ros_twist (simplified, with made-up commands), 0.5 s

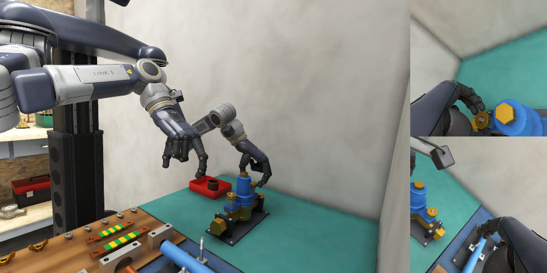R 456 -49 195, 0 0 -100, 100 1 0, 87, tips 15 -4 124, 24 98 125, 6 98 125, -10 40 66, -21 39 59. L 550 202 107, 0 0 -100, -92 -38 0, 29, tips 15 -24 124, 23 -68 125, 6 -69 125, -10 -40 66, -22 -39 59. Base. Camera 757 -442 353, -52 84 -16, 84 53 5

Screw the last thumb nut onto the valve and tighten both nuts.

right_twist: {linear: {x: 0.000, y: 0.000, z: 0.000}, angular: {x: 0.00, y: 0.00, z: 0.00}}
right_gripper: {position: 0.088}
right_thumb: {thumb_x: 0.000, thumb_y: 0.000, thumb_z: 0.000}
right_index: {index_x: 0.000, index_y: 0.000, index_z: 0.000}
right_middle: {middle_x: 0.000, middle_y: 0.000, middle_z: 0.000}
right_ring: {ring_x: 0.000, ring_y: 0.000, ring_z: 0.000}
right_little: {little_x: 0.000, little_y: 0.000, little_z: 0.000}
left_twist: {linear: {x: 0.000, y: 0.000, z: -0.003}, angular: {x: 0.00, y: 0.00, z: 0.01}}
left_gripper: {position: 0.022}
left_thumb: {thumb_x: 0.000, thumb_y: 0.003, thumb_z: 0.000}
left_index: {index_x: 0.000, index_y: 0.001, index_z: 0.002}
left_middle: {middle_x: 0.000, middle_y: 0.008, middle_z: 0.000}
left_ring: {ring_x: 0.000, ring_y: 0.000, ring_z: 0.000}
left_little: {little_x: 0.000, little_y: 0.000, little_z: 0.000}
cmd_vel: {linear: {x: 0.000, y: 0.000}, angular: {z: 0.000}}
